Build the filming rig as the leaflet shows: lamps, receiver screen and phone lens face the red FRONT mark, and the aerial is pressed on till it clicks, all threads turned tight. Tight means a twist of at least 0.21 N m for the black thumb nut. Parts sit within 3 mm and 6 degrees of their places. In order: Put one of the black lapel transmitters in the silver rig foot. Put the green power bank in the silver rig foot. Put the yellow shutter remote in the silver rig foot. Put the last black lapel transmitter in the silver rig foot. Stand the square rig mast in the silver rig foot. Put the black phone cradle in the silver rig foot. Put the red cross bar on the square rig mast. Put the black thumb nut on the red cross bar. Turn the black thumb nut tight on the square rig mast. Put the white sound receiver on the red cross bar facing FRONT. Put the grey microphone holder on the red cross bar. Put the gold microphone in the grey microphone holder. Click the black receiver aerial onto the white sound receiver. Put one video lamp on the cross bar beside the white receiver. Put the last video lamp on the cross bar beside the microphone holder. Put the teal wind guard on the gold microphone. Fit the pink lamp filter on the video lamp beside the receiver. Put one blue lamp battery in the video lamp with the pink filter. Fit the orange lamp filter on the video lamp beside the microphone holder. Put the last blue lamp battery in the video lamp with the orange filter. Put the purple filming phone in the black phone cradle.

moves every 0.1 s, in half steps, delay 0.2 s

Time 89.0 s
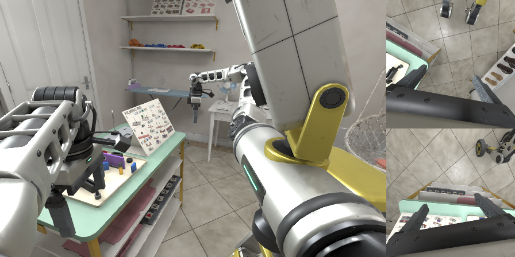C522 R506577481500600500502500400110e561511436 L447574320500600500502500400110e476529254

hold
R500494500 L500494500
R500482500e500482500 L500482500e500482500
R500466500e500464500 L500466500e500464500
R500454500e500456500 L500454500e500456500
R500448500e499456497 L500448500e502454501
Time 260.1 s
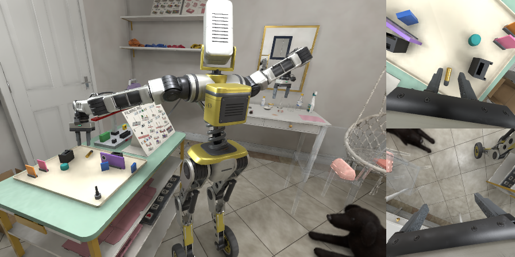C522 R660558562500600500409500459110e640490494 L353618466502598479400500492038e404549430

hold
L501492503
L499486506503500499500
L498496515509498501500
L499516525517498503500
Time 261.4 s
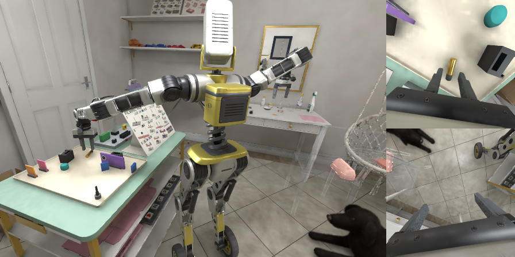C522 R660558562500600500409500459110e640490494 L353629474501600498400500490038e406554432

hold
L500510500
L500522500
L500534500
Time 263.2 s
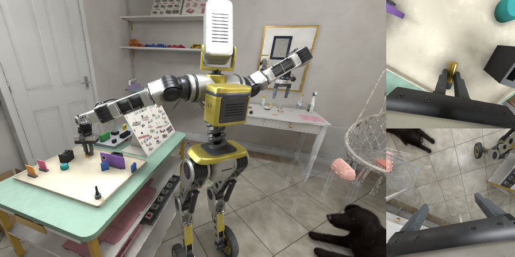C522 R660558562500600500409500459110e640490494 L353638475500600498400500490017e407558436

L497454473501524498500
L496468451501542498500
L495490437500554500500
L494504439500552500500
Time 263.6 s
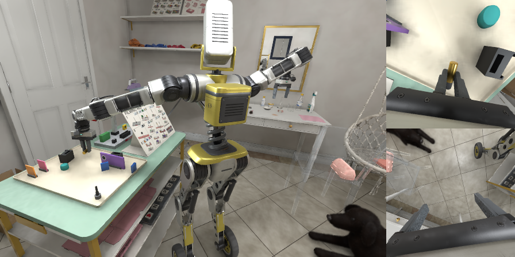C522 R660558562500600500409500459110e640490494 L352629470500600498400500504017e406553430

L496512451500542500500
L499522469500526500500
L499530486500512500500
L499524495
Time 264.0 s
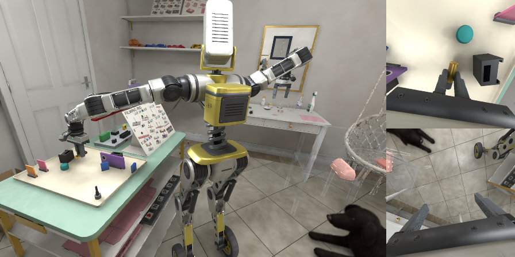C522 R660558562500600500409500459110e640490494 L351631458499600498408500539017e406548422

L500514500
L500508500
L500506500
L500504500
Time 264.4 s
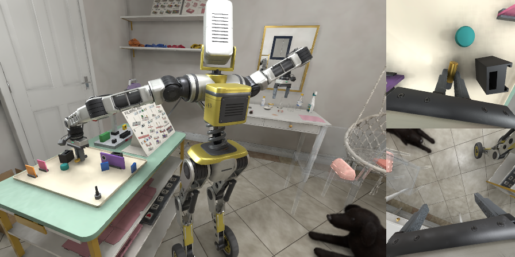C522 R660558562500600500409500459110e640490494 L351635457500600498409500542017e406550422

hold
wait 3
L500502500
L500506500
L500508500
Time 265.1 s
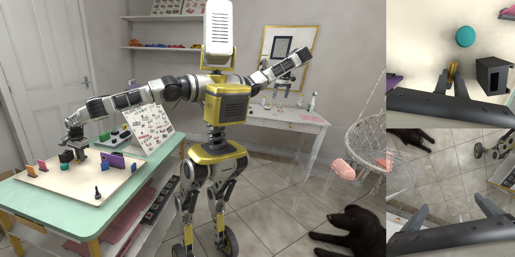C522 R660558562500600500409500459110e640490494 L351636457499600498409500542017e407551423

L500508500
L500506500
L500504500
L500502500
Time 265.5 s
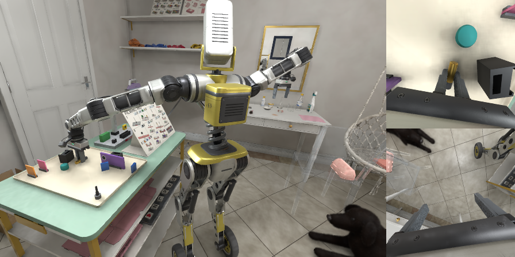C522 R660558562500600500409500459110e640490494 L351638457499600498409500542017e407552423

hold
hold
L500502500500500500513
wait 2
L500502500
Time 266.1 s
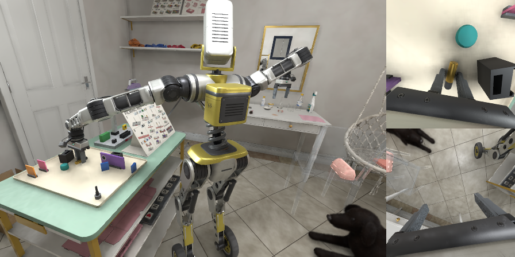C522 R660558562500600500409500459110e640490494 L351638457499600498409500542030e407552424

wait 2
L500490500
L500476500
L500452500498500499500
L502436501495500501508
L499438502484500507500
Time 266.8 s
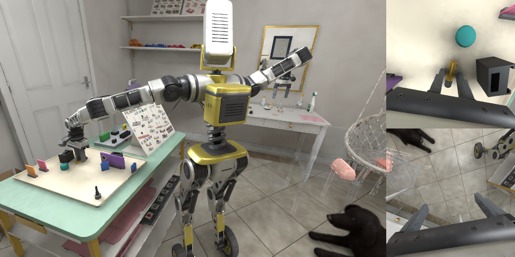C522 R660558562500600500409500459110e640490494 L351636457499600498409500541030e406550422

L501456503473500510500
L502478504460500516500
L502494504452502523500
L501500505446500524500
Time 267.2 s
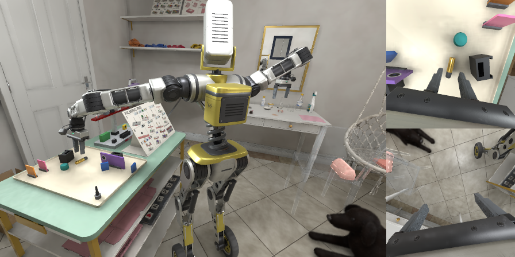C522 R660558562500600500409500459110e640490494 L351623457495599486409501542038e405544421

L500500507446500524500
L502502508456500520500
L502510504467500517500
L502524501480500511500
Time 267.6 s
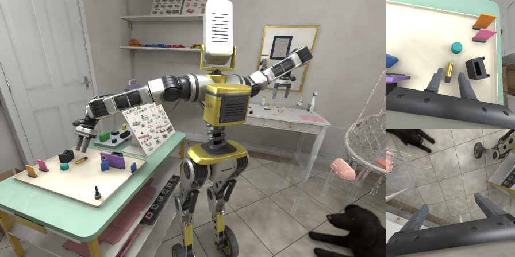C522 R660558562500600500409500459110e640490494 L352622458478584450409501542038e405553432

L502534501491502504500
L502526501
L500512500498500499500
hold
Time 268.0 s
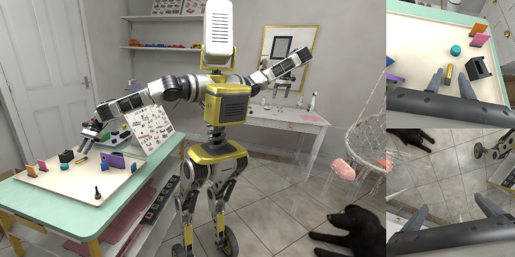C522 R660558562500600500409500459110e640490494 L352627459471572437409500542038e407559440

hold
hold
L500510500
L499520497502500501500
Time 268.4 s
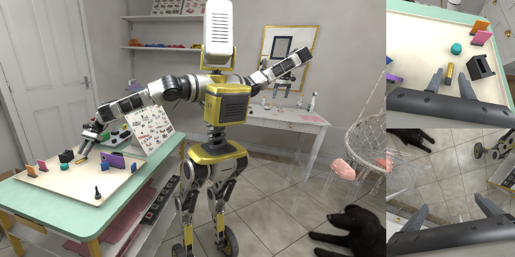C522 R660558562500600500409500459110e640490494 L352628459471572436409501542038e408560441

L499532497
L500536500
L502526501
L500512500
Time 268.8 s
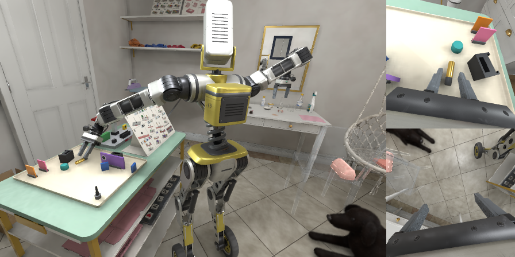C522 R660558562500600500409500459110e640490494 L352633459471572437409500542038e409562443

hold
L500502500
L500500500500502500462
L500500500
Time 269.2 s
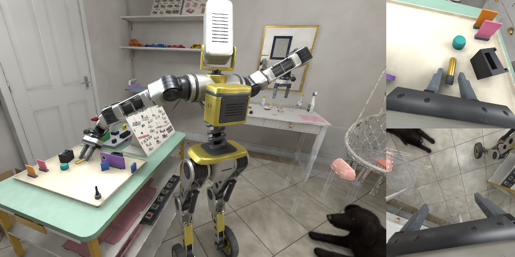C522 R660558562500600500409500459110e640490494 L352636459471572437409500542038e410564445

hold
hold
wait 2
L499488502
L501470503
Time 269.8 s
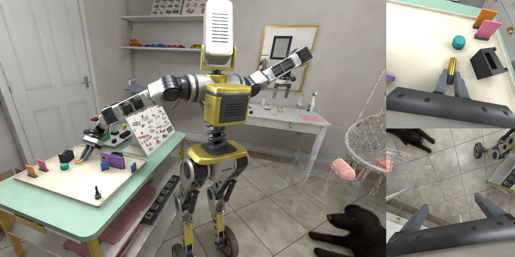C522 R660558562500600500409500459110e640490494 L352636459471572437409500542017e410564444

L502448508505498499500
L503430518513496494500
L504420537522494490500
L506418552531492486500
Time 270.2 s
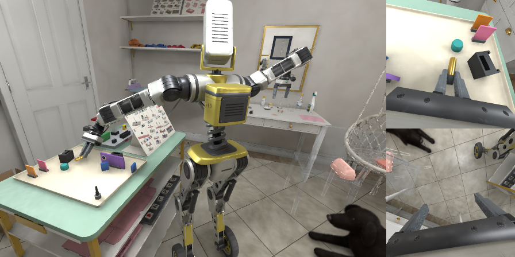C522 R660558562500600500409500459110e640490494 L352630460471573438409500542017e408561441

L508420558535490484500
L507420560537490485500
L507420562539492486500
L508418565539492486500
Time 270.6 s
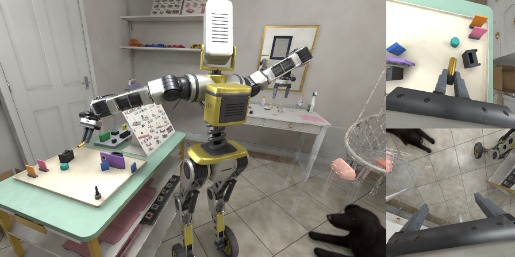C522 R660558562500600500409500459110e640490494 L354612470482587455407500537017e405552437

L506418564538492487500
L506418564539490488500
L506418564539490488500
L508418565539492488500
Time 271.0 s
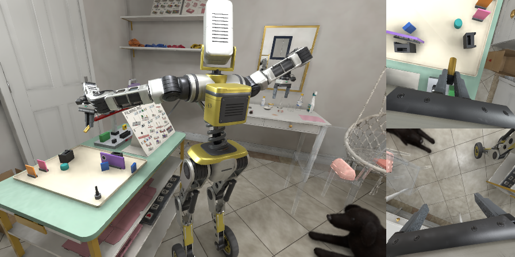C522 R660558562500600500409500459110e640490494 L355594484494598482405500531017e403547438

L506422569541492489500
L507428571546490490500
L508438574548490489500
L506448577549490492500
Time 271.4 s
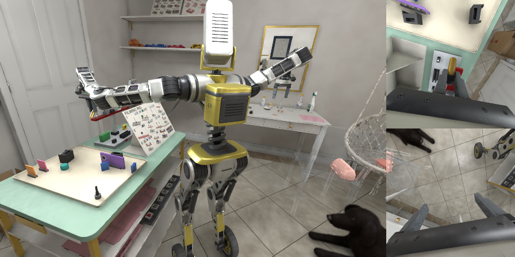C522 R660558562500600500409500459110e640490494 L357575499504599513403500524017e402543442

L505460579549488492500
L505472579549490492500
L503484569545492494500
L504498553537492496500
